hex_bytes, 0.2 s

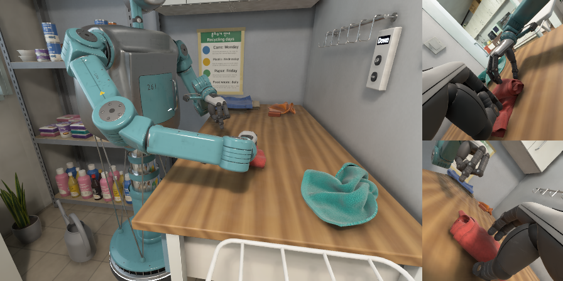R 110 288 612, 22 81 54, 31 -58 75, 52, tips 15 13 124, 21 80 125, 4 81 125. L 36 238 777, 21 91 -35, -48 41 78, 0, tips 21 -44 80, 17 -47 124, 6 -43 75. Base. Camera 1163, -1 36 93, 100 2 0

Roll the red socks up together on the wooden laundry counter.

80780380A7D680580189180282A8007FF7C68008007C6801800800800800800800FFF800800800800800800800800800800800800
